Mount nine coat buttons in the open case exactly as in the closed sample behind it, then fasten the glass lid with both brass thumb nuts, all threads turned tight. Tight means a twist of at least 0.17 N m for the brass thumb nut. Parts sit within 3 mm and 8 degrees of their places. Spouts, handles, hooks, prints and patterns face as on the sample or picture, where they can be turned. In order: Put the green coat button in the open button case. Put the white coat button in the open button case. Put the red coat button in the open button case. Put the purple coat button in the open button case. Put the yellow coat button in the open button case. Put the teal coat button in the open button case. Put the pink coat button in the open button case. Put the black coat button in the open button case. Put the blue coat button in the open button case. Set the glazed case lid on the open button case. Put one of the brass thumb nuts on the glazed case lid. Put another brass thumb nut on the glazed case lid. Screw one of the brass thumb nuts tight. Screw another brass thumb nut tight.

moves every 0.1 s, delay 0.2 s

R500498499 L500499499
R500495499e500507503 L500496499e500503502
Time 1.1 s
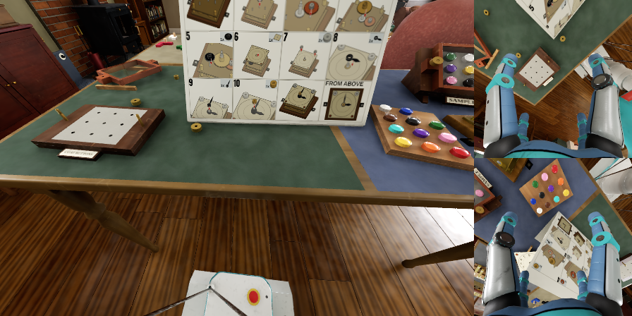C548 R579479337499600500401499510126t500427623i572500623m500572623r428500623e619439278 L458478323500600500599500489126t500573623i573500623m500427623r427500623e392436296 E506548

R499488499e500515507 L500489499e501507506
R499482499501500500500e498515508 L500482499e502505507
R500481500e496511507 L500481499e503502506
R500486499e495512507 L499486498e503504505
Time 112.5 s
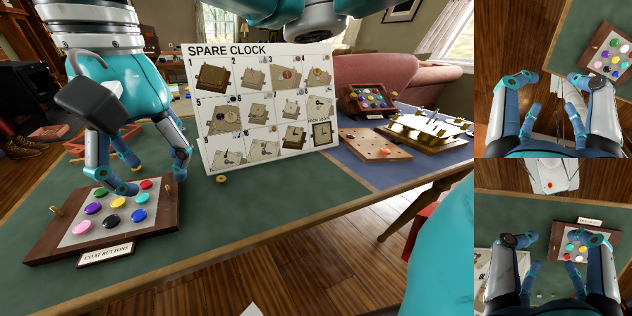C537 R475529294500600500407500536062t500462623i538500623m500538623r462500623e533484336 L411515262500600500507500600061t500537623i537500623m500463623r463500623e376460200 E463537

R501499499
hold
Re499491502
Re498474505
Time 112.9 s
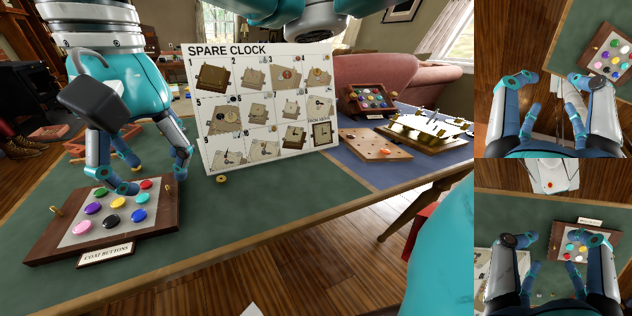C537 R475529294500600500406500535062t500462623i538500623m500538623r462500623e534484336 L411515262500600500506500600061t500537623i537500623m500463623r463500623e376460200 E463537

Re497462506
Re496459504
R501499499e495460501
R501499499e492459497
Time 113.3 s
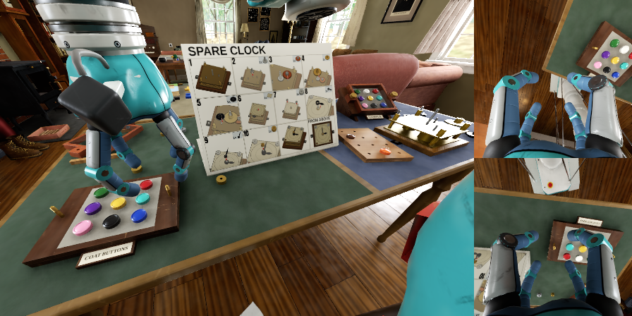C537 R475529294500600500406500535062t500462623i538500623m500538623r462500623e532470338 L411515262500600500506500600061t500537623i537500623m500463623r463500623e376460200 E463537

R501499499500500499500e492460495
Re491461492
R501498500e493461491
R502499500499500500500e492464488
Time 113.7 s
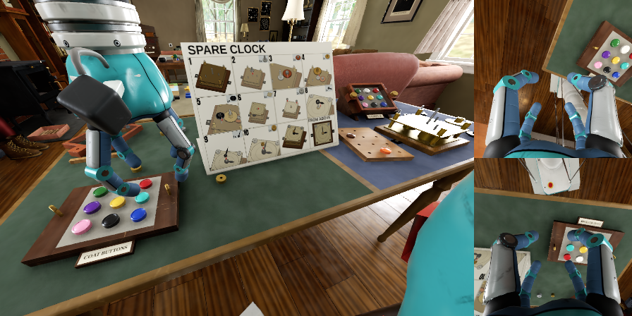C537 R475529294500600501406500535062t500462623i538500623m500538623r462500623e529452336 L411515262500600500506500600061t500537623i537500623m500463623r463500623e376459200 E463537

Re493468488
R500498500500500500500
hold
hold
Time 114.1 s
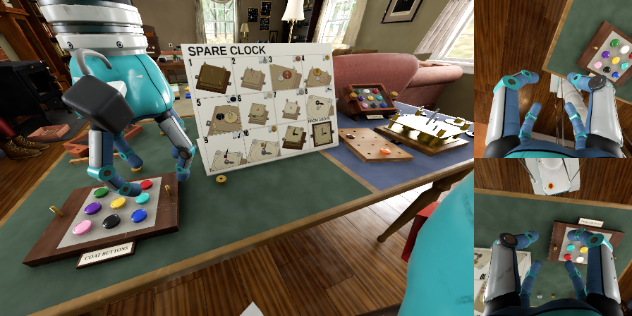C537 R475529294500600500406500535062t500462623i538500623m500538623r462500623e526440332 L411515262500600500506500600061t500537623i537500623m500463623r463500623e376460200 E463537

B499500498
B490500490
B475501474
R504498497 L504497497 B462501459
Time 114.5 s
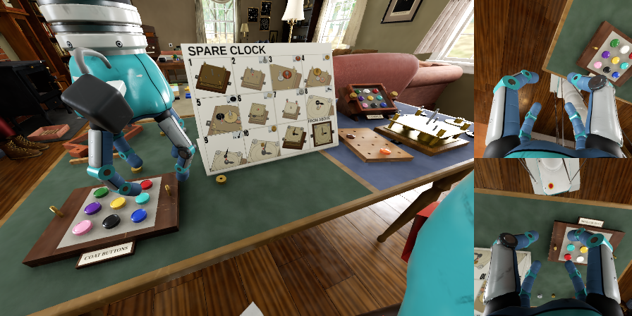C537 R475529294500600500406500535062t500462623i538500623m500538623r462500623e528440331 L411516262500600500506500600061t500537623i537500623m500463623r463500623e377459199 E463537

B457500454
B460498453
L498500502 B470497458
B487497469
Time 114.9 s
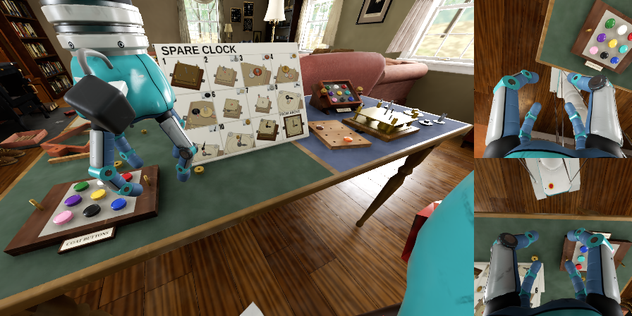C537 R475529294500600500406500535062t500462623i538500623m500538623r462500623e528441331 L411515262500600500506500600061t500537623i537500623m500463623r463500623e376460200 E463537

B506496472
B523496470
B537497468
B547497464
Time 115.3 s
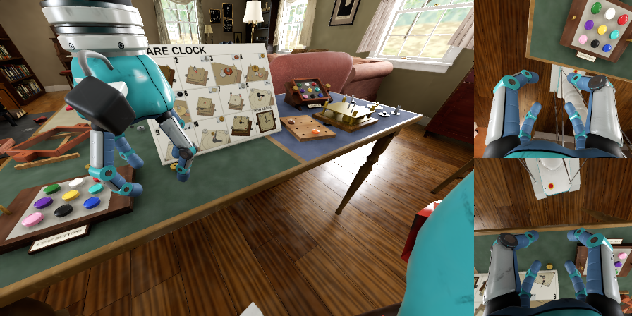C537 R475529294500600500406500535062t500462623i538500623m500538623r462500623e526441334 L411515263500600500506500600061t500537623i537500623m500463623r463500623e374460204 E463537

B551496459
B549495460
B541495472
R501498498 B528493492
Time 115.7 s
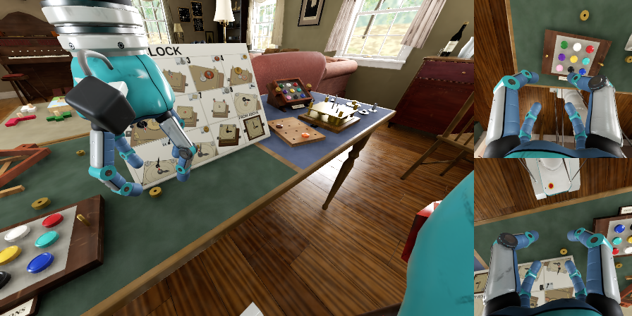C537 R475529294500600500406500535062t500462623i538500623m500538623r462500623e527441334 L411515263500600500506500600061t500537623i537500623m500463623r463500623e374460205 E463537

R501497496 B513492512
L502497495 B505491524
B504492522
B506493529
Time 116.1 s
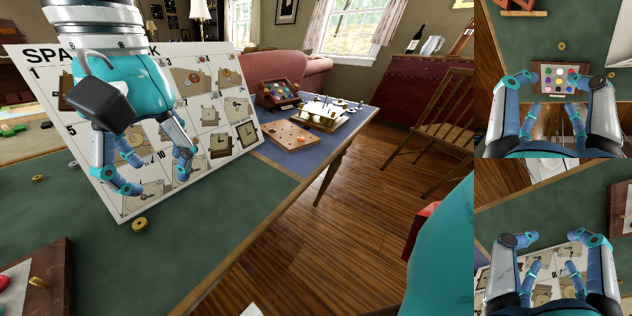C537 R475529294500600500406500535062t500462623i538500623m500538623r462500623e526440332 L411515262500600499506501600061t500537623i537500623m500463623r463500623e376459199 E463537

L500500501 B509494544
R499499499 L499499498 B512495555
B514497565
L500499500 B516499573
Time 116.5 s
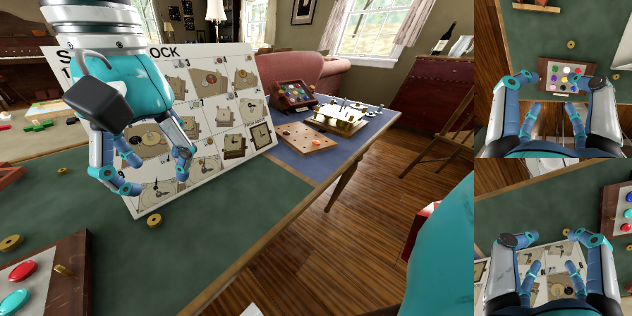C537 R475529294500600500406500535062t500462623i538500623m500538623r462500623e523441333 L411515262500600500506500600061t500537623i537500623m500463623r463500623e376460198 E463537

B518501579
R499499499 B519503582
B520506581
L500499499 B521509576
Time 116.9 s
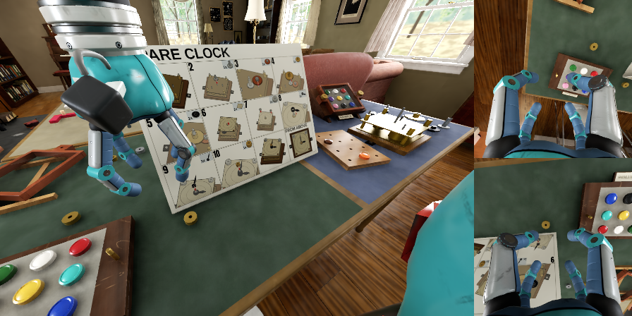C537 R475529294500600500406500535062t500462623i538500623m500538623r462500623e521441333 L411515262500600500506500600061t500537623i537500623m500463623r463500623e376460196 E463537

B521512566
B520514553
R501499500 L501499501 B518517545
B516519539
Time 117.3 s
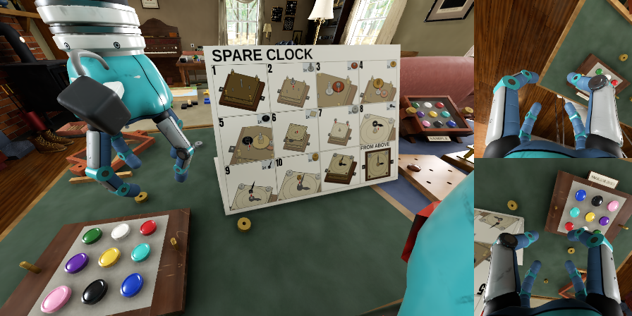C537 R475529294500600500406500535062t500462623i538500623m500538623r462500623e522441333 L411515262500600500506500600061t500537623i537500623m500463623r463500623e376460197 E463537

B516521532
B514523523
L500499501 B512524514
B509525504
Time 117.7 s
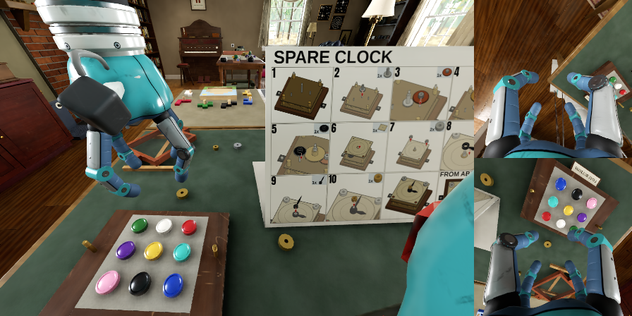C537 R475529294500600500406500535062t500462623i538500623m500538623r462500623e524441333 L411515262500600500506500600061t500537623i537500623m500463623r463500623e376460198 E463537

R502498499 L501498499 B506527492
hold
hold
hold
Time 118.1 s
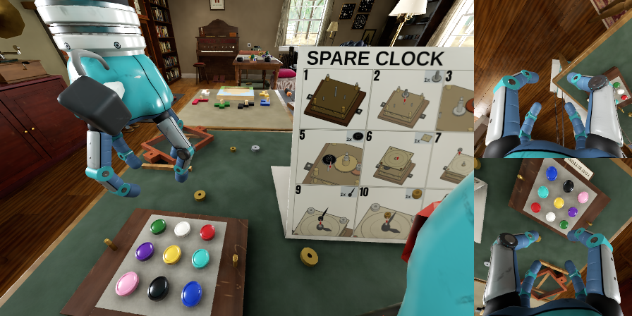C537 R475529294500600500406500535062t500462623i538500623m500538623r462500623e527440332 L411515262500600500506500600061t500537623i537500623m500463623r463500623e376460200 E463537

hold
hold
hold
B500500500 E502500
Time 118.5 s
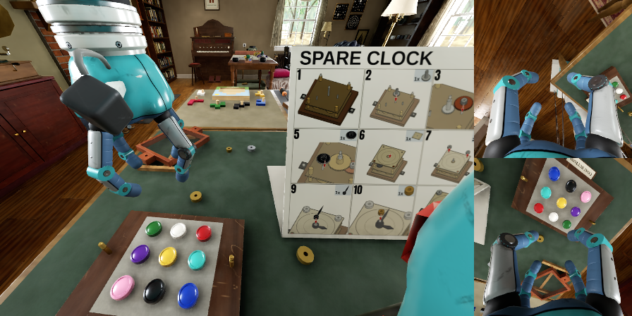C537 R475529294500600500406500535062t500462623i538500623m500538623r462500623e526440332 L411515262500600500506500600061t500537623i537500623m500463623r463500623e376460200 E463537

E519500
E548500
E577500
E592500
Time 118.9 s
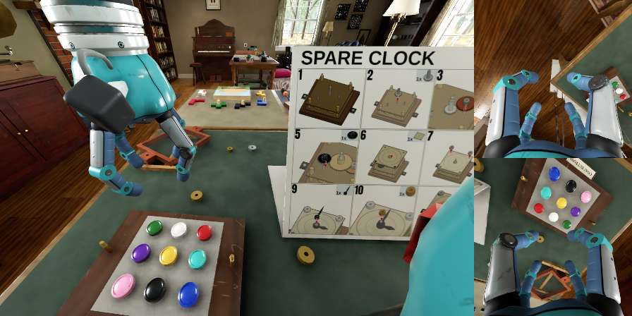C537 R478529295500600500408500539062t500462623i538500623m500538623r462500623e530441331 L412515266500600500510500599061t500537623i537500623m500463623r463500623e374460205 E465537

E585500
E558500
hold
hold
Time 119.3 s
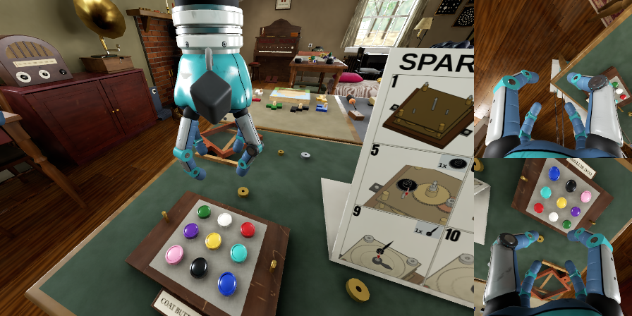C537 R502529300500600500428500569062t500462623i538500623m500538623r462500623e563440315 L430515296500600500545500589061t500537623i537500623m500463623r463500623e373460252 E486537

hold
hold
hold
hold
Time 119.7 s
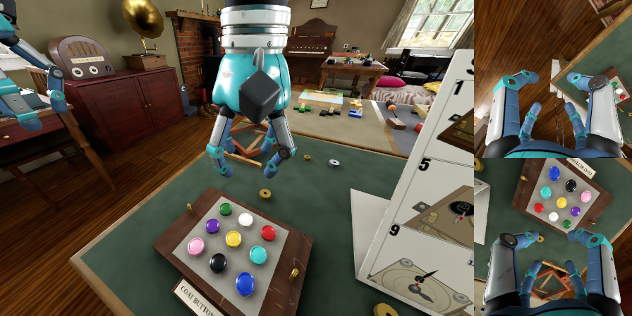C537 R506529300500600500432500574062t500462623i538500623m500538623r462500623e569440311 L435515300500600500551500586061t500537623i537500623m500463623r463500623e375460260 E490537

R504496507500496500500 L505502503501498499500
R508493516501493499500 L512506509501496498500
R514491529501492499500 L521511516502496497500
R519490539501491499500 L529515522502496497500
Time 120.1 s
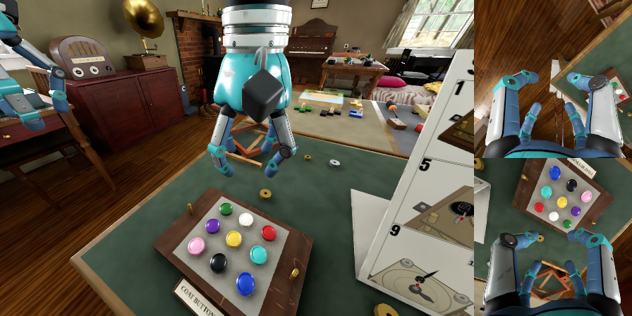C537 R507528302500600500430500571062t500462623i538500623m500538623r462500623e571440311 L436516302501600501549499587061t500537623i537500623m500463623r463500623e377461262 E490537

R522492545501491500500 L534518526502496497500
R523496547501492500500 L535519527502496498500
R523499547501492499500e516507500 L535520527502496498500
R523501547501491499500e512507500 L536519528502496497500
